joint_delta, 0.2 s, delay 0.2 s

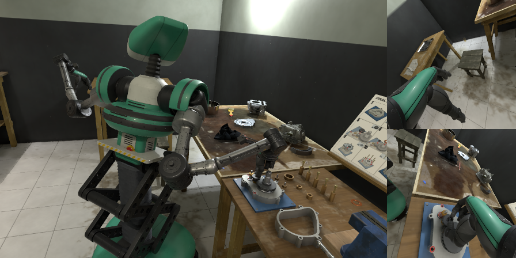R joints -42 10 92 125 100 -98 -57, 108 -505 68, -4 3 -100, 96 28 -3, 3, tips 18 33 106, 19 59 108, 7 45 66, -10 42 59, -21 41 53. L joints 2 51 84 91 64 -115 -43, 242 677 168, 0 0 -100, -100 0 0, 96, tips 15 12 123, 21 -106 124, 4 -106 125, -13 -107 122, -28 -104 102. Torso joints 142. Base. Camera -710 -660 581, 81 44 -39, 50 -86 6

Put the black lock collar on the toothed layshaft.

R501498495500494502497497t500502499i501497498m500500500r500500500l500500500 B500500500
